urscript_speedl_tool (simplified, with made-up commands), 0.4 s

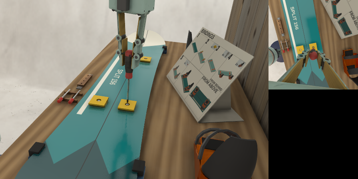R 3 290 787, 2 100 3, 87 0 -49, 32. Base. Camera 483, 3 46 89, 100 -7 0

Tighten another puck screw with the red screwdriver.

speedl(in_tool([0.003, 0.009, 0.000, 0.06, 0.00, -1.54]), a=5)
rq_move(221)
set_base([0.000, 0.000, 0.000])
